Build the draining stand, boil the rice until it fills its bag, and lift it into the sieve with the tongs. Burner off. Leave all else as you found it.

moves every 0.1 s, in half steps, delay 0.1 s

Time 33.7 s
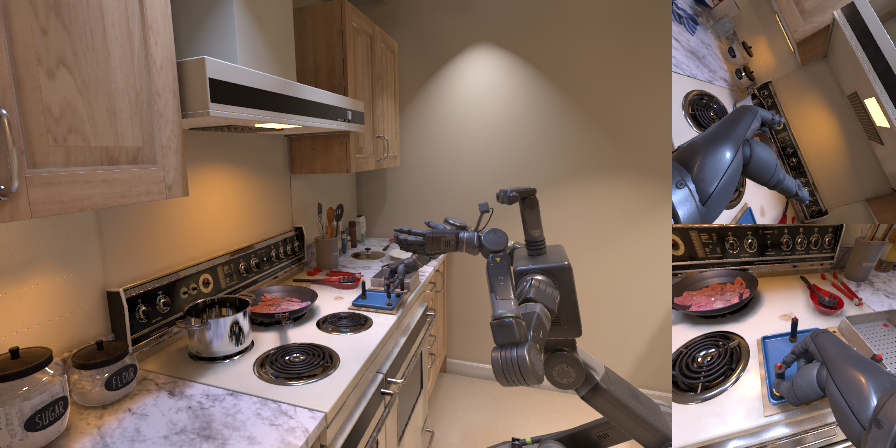C509 R543624614455582465439501579002t514534624i516558625m507545563r490543556l478542551e617584681 L554556545443483580582489556096t515512623i521394624m504394625r487393622l472396602e604627479

hold
R503500501
R503502498
R505504497t507534484i507467482
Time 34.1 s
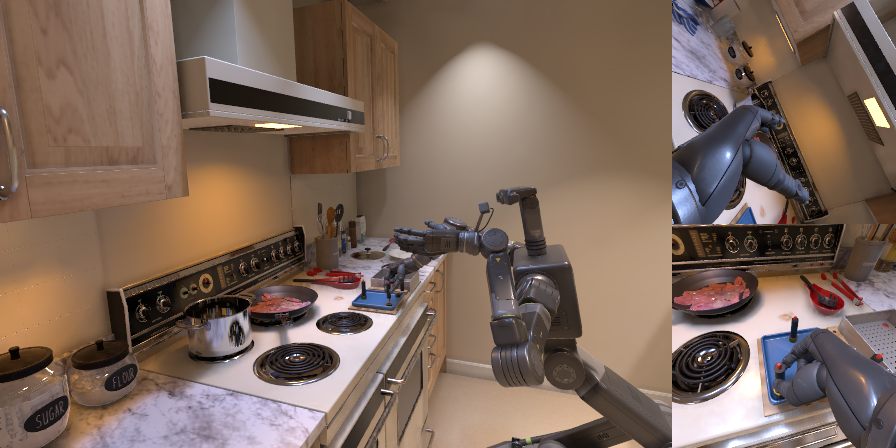C509 R543624614455582465439501579002t514534624i516558625m507545563r490543556l478542551e617584681 L554556545443483580582489556096t515512623i521394624m504394625r487393622l472396602e604627479

R505506497
R504506500
R503508501
R501508502
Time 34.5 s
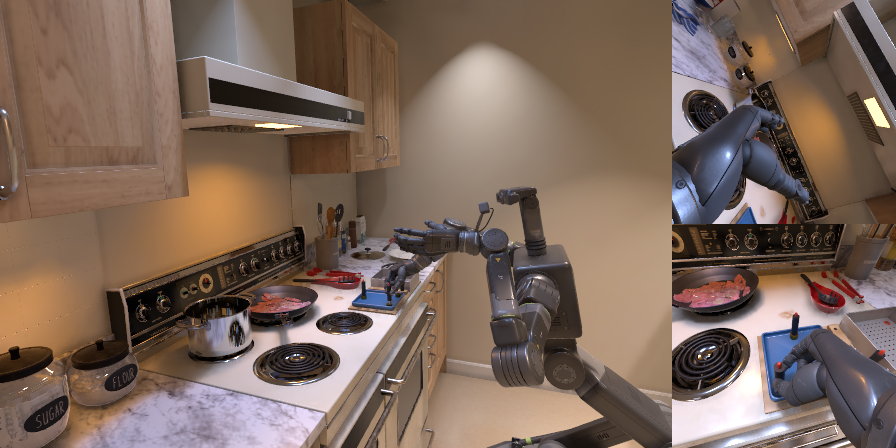C509 R543626613455582465439501579003t516534624i516558625m507545563r490543556l478542551e616585680 L554556545443483580582489556096t515512623i521394624m504394625r487393622l472396602e604627479

R501508502
R503512501
R503496501
Rt502533484i507467482
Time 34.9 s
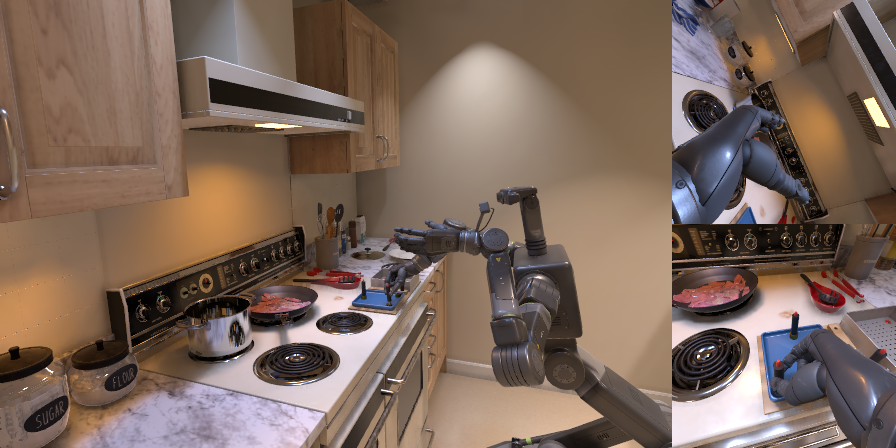C509 R543627613454582465439500579002t519534624i516558625m507545563r490543556l478542551e616586680 L555556545443483580582489556096t515512623i521394624m504394625r487393622l472396602e604627479

hold
hold
hold
Rt501533484
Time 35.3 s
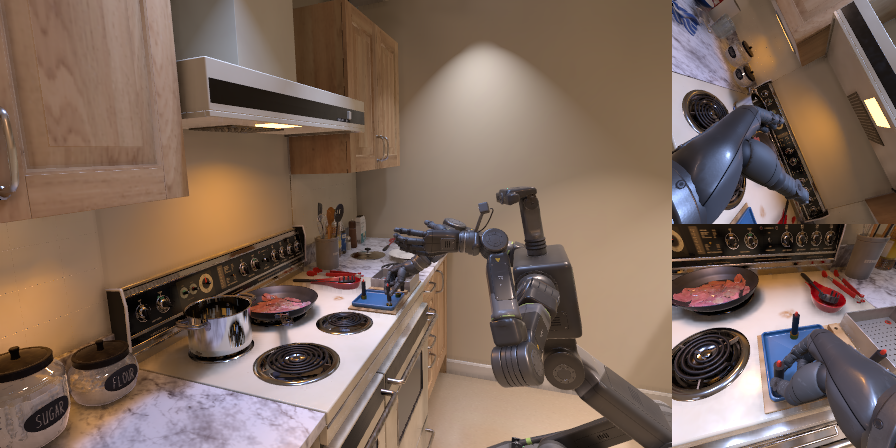C509 R543626613455582465439501579002t519534624i516558625m507545563r490543556l478542551e616585680 L554556545443483580582489556096t515512623i521394624m504394625r487393622l472396602e604627479

R503498501
R503500501
R503502501
R503504501
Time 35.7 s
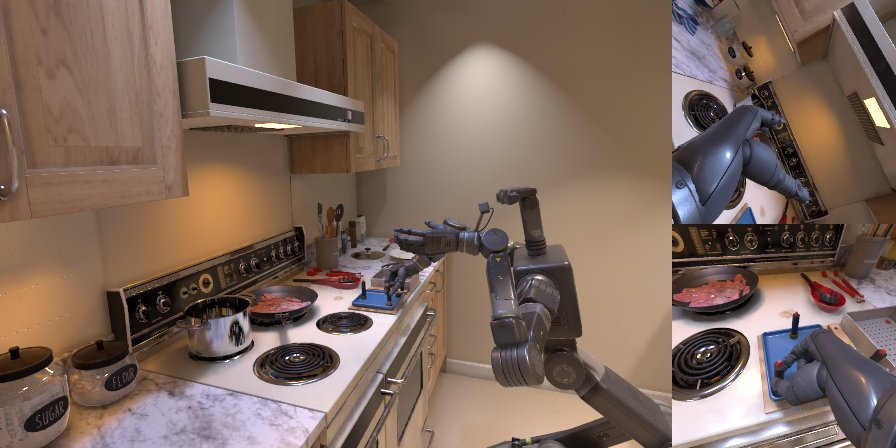C509 R543626613455582465439501579002t518534624i516558625m507545563r490543556l478542551e616585680 L554556545443483580582489556096t515512623i521394624m504394625r487393622l472396602e604627479

Rt500533484
hold
hold
R503500501
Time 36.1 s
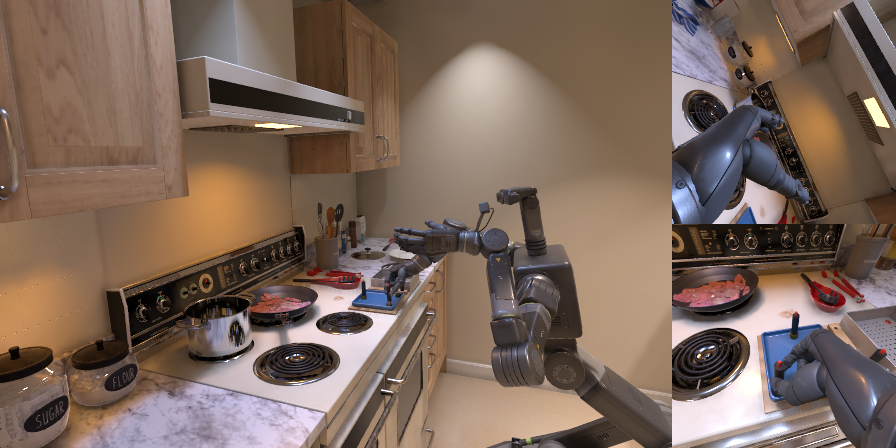C509 R543626613455582464439500579002t518534624i516558625m507545563r490543556l478542551e616586680 L554556545443483580582489556096t515512623i521394624m504394625r487393622l472396602e604627479

R502500499
R500498500
R501496502
R502498503
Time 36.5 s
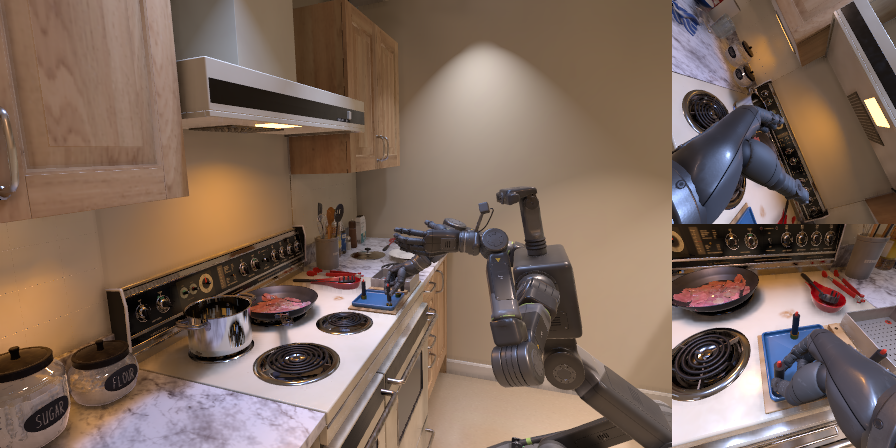C509 R543626613455582465439501579002t517534624i516558625m507545563r490543556l478542551e616585680 L554556545443483580582489556096t515512623i521394624m504394625r487393622l472396602e604627479

R502496503
R503494505
R505496504
R504500502
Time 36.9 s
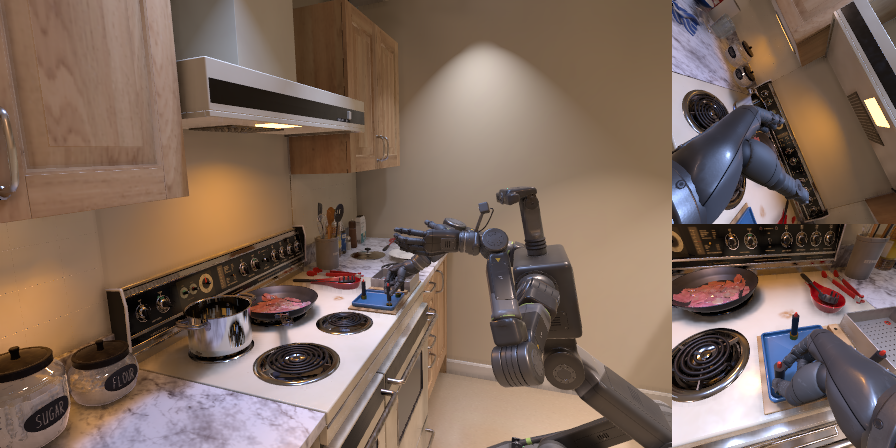C509 R543626613455582465439501579002t516534624i516558625m507545563r490543556l478542551e616585681 L554556545443483580582489556096t515512623i521394624m504394625r487393622l472396602e604627479

R503504501
R503504501t502533484i507466481
R503504501
R502504499
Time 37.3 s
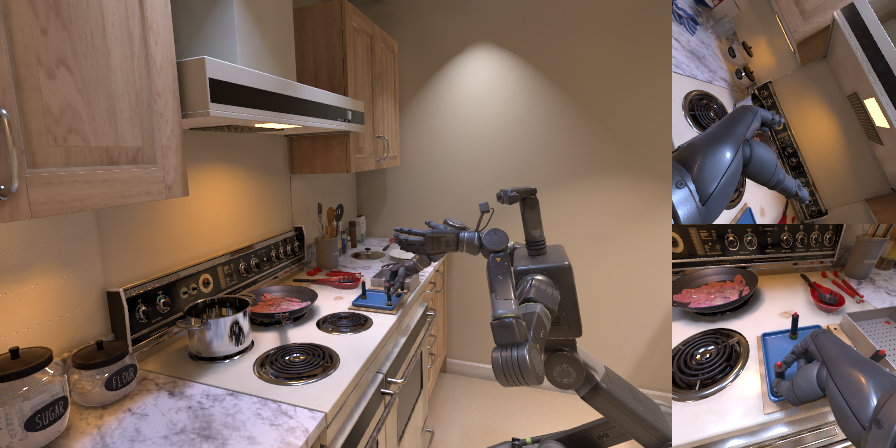C509 R543626613455582464439500579002t515535624i516558625m507545563r490543556l478542551e617585681 L555556545443483580582489556096t515512623i521394624m504394625r487393622l472396602e604627479

R504502500
R506500499
R504500500
R503498498
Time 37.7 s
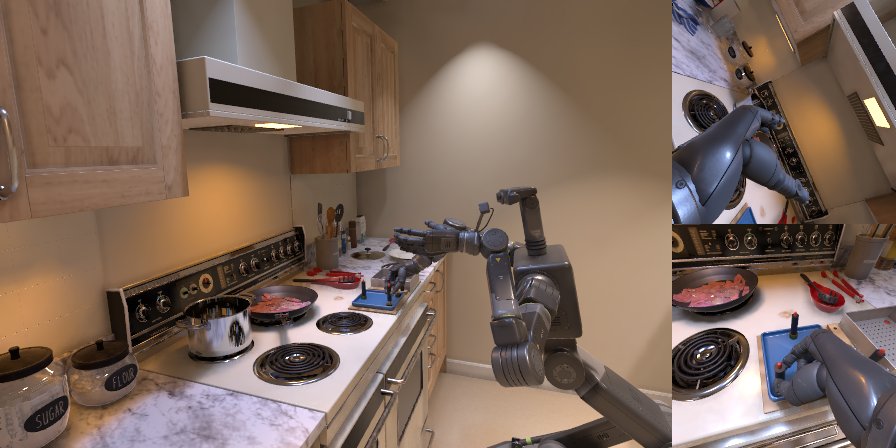C509 R543626613455582465439500579002t514535624i516558625m507545563r490543556l478542551e617585681 L554556545443483580582489556096t515512623i521394624m504394625r487393622l472396602e604627479

R502498496
hold
R502496499
R499496503
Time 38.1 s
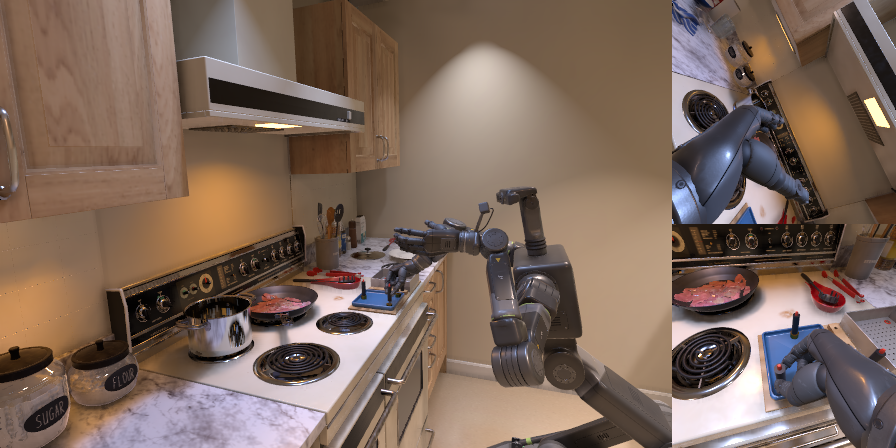C509 R543626612455582465439501579002t512535623i516558625m507545563r490543556l478542551e616585680 L554556545443483580582489556096t515512623i521394624m504394625r487393622l472396602e604627479

R499496503t507532485
R499494503
Rt511532485
R501498502
